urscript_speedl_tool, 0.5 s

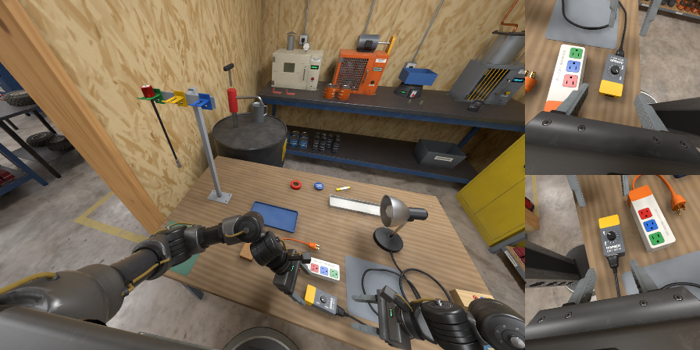R 281 652 105, -56 79 24, 38 -1 93, 60. L 136 653 174, 60 76 -26, -39 0 -92, 81. Base. Camera 734, 0 68 73, 100 0 0

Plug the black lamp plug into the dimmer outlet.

speedl(in_tool([0.018, -0.001, -0.109, 0.00, 0.00, 0.00]), a=5) # right
rq_move(115) # right
speedl(in_tool([0.022, 0.002, -0.108, 0.00, 0.00, 0.00]), a=5) # left
rq_move(66) # left
set_base([0.000, 0.000, 0.000])
